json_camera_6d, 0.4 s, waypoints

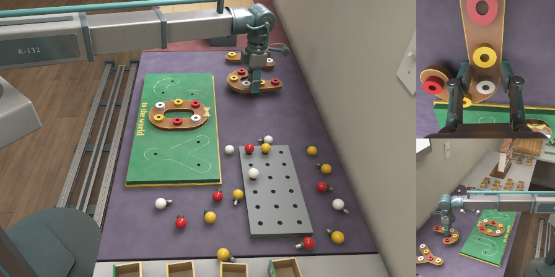R 151 -181 1146, 0 73 69, 16 68 -72, 41. Base. Camera 1457, 0 -73 -69
{"arm": {"position": [0.151, -0.181, 1.146], "rotation": [0.987, -0.111, 0.118, 0.162, 0.679, -0.716], "gripper": 0.041}, "base": [0.000, 0.000, 0.000]}

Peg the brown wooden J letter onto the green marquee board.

{"arm": {"position": [0.004, -0.196, 1.110], "rotation": [0.996, -0.061, 0.063, 0.087, 0.685, -0.724], "gripper": 0.032}, "base": [0.000, 0.000, 0.000]}
